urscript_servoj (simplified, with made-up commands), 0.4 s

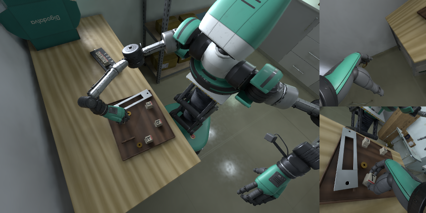R joints 87 28 -70 51 105 -108 -113, 565 -184 41, 0 1 -100, -76 65 0, 26, tips 15 27 124, 24 68 125, 6 68 124, -10 40 63, -21 39 57. L joints 108 118 -79 133 89 -67 17, 383 416 175, 0 -1 -100, -100 1 0, 96, tips 15 12 123, 21 -106 124, 4 -106 125, -13 -107 122, -28 -104 102. Torso joints 169. Base. Camera 697 163 786, -40 -30 -86, -72 69 9
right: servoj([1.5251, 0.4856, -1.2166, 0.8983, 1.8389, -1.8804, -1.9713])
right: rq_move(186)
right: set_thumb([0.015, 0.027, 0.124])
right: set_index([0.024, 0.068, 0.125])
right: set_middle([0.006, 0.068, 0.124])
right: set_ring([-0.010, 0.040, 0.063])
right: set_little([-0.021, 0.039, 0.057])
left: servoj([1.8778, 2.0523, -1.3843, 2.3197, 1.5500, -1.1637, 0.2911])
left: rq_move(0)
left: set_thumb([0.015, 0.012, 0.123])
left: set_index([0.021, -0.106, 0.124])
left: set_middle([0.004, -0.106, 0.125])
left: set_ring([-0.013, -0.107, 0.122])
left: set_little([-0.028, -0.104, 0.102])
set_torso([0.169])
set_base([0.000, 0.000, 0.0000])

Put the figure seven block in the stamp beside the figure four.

right: servoj([1.5309, 0.4907, -1.2111, 0.9086, 1.8417, -1.8883, -1.9612])
right: rq_move(226)
right: set_thumb([0.017, 0.046, 0.118])
right: set_index([0.023, 0.057, 0.122])
right: set_middle([0.006, 0.058, 0.121])
right: set_ring([-0.010, 0.040, 0.059])
right: set_little([-0.021, 0.040, 0.054])
set_base([0.000, 0.000, 0.0002])
